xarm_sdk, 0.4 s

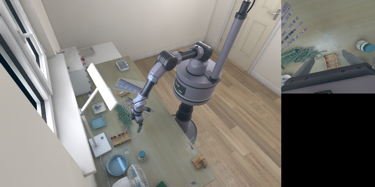R 600 94 134, 15 0 -99, -1 100 0, 110. Camera 863 742 1261, -29 -61 -74, -90 43 0
arm.set_servo_cartesian([600.1, 94.5, 134.0, -180.0, 8.9, -179.7])
arm.set_gripper_position(850)

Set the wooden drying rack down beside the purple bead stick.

finish()
